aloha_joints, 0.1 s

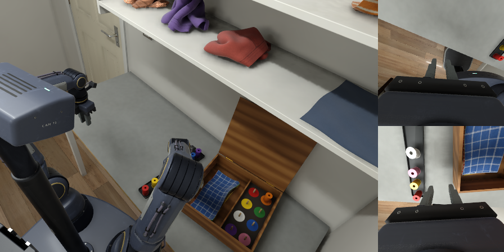R joints -27 19 -13 116 -20 52 36, 376 -148 928, 1 -1 -100, -13 -99 0, 38. L joints -10 -1 -15 104 -21 76 0, 361 318 1042, 0 0 -100, 0 -100 0, 23. Torso joints 473. Base. Camera -142 -393 1835, 65 28 -70, 48 -87 10
[-0.177, -0.009, -0.260, 1.809, -0.362, 1.326, 0.001, 0.21, -0.478, 0.324, -0.218, 2.033, -0.350, 0.912, 0.633, 0.35, 0.473, 0.000, 0.000, 0.000]

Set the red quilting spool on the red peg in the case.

[-0.176, -0.009, -0.261, 1.809, -0.362, 1.326, 0.000, 0.21, -0.586, 0.350, -0.175, 2.066, -0.336, 0.902, 0.783, 0.35, 0.473, 0.000, 0.000, 0.000]
